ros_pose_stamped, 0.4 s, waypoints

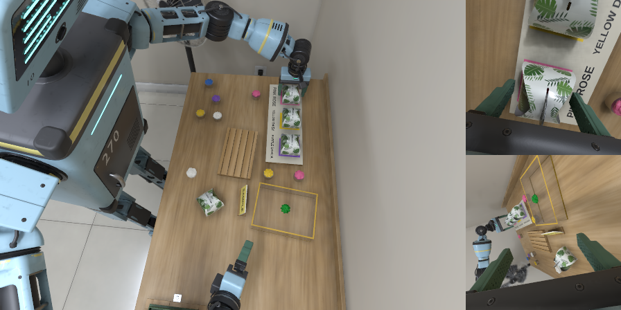R 472 -242 987, 17 80 -57, -11 -56 -82, 100. L 558 464 848, 0 -1 -100, -100 -8 0, 86. Base. Camera 482 -328 1735, -11 46 -88, 98 18 -3
right_pose: {position: {x: 0.4719, y: -0.2416, z: 0.9873}, orientation: {x: -0.883, y: 0.090, z: -0.052, w: 0.458}}
right_gripper: {position: 0.1002}
left_pose: {position: {x: 0.5577, y: 0.4643, z: 0.8482}, orientation: {x: 0.736, y: -0.677, z: 0.004, w: 0.004}}
left_gripper: {position: 0.0859}
base: {forward: 0.0000, left: 0.0000, turn_left: 0.000}

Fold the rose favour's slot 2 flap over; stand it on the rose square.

right_pose: {position: {x: 0.4716, y: -0.2415, z: 0.9873}, orientation: {x: -0.883, y: 0.091, z: -0.052, w: 0.458}}
left_pose: {position: {x: 0.5380, y: 0.4607, z: 0.9182}, orientation: {x: 0.734, y: -0.679, z: 0.002, w: 0.002}}
left_gripper: {position: 0.0864}
base: {forward: 0.0001, left: -0.0001, turn_left: 0.000}
